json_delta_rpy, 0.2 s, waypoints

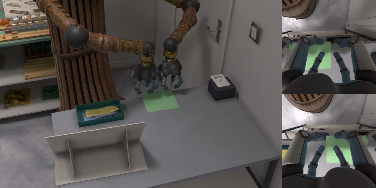R 495 140 50, -12 -2 -99, 87 48 -11, 55, tips 0 -37 179, 37 0 179, 0 37 179, -37 0 179. L 538 291 51, -8 8 -99, -48 87 11, 55, tips 0 37 179, 37 0 179, 0 -37 179, -37 0 179. Base. Camera 1887 -675 1296, -68 39 -62, 50 86 -1

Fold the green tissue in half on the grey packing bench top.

{"right": {"position": {"x": -0.6, "y": 0.1, "z": -7.0}, "rotation": {"roll": -0.4, "pitch": -3.4, "yaw": 0.5}, "thumb": {"thumb_x": 0.0, "thumb_y": 0.4, "thumb_z": 0.2}, "index": {"index_x": 0.1, "index_y": 0.0, "index_z": 0.0}, "middle": {"middle_x": -0.1, "middle_y": -0.4, "middle_z": 0.6}, "ring": {"ring_x": 0.0, "ring_y": 0.0, "ring_z": -0.1}}, "left": {"position": {"x": -0.9, "y": 0.2, "z": -7.6}, "rotation": {"roll": -1.4, "pitch": -3.1, "yaw": 0.5}, "thumb": {"thumb_x": 0.0, "thumb_y": 0.3, "thumb_z": 0.0}, "index": {"index_x": 0.8, "index_y": -0.7, "index_z": 0.1}, "middle": {"middle_x": 0.4, "middle_y": -0.7, "middle_z": 0.1}, "ring": {"ring_x": 0.0, "ring_y": 0.0, "ring_z": -0.1}}, "base": {"forward": -0.1, "left": 0.1, "turn_left": 0.0}}
